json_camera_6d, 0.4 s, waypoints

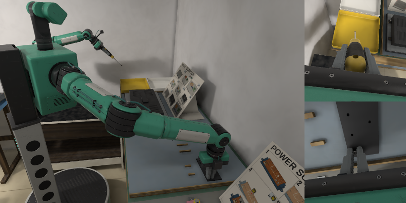R 246 314 852, -2 89 45, 98 -7 16, 8. L -357 -393 1626, 68 59 44, 16 46 -87, 33. Base. Camera 684, 3 -89 -45
{"right": {"position": [0.246, 0.314, 0.852], "rotation": [-0.177, -0.448, 0.876, 0.984, -0.067, 0.164], "gripper": 0.008}, "left": {"position": [-0.357, -0.393, 1.626], "rotation": [0.713, -0.668, -0.215, 0.164, 0.457, -0.874], "gripper": 0.033}, "base": [0.000, 0.000, 0.000]}

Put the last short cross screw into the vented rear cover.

{"right": {"position": [0.244, 0.246, 0.828], "rotation": [-0.177, -0.448, 0.876, 0.984, -0.067, 0.164], "gripper": 0.000}, "left": {"position": [-0.357, -0.394, 1.626], "rotation": [0.712, -0.668, -0.215, 0.164, 0.456, -0.875], "gripper": 0.000}, "base": [0.000, 0.000, 0.000]}
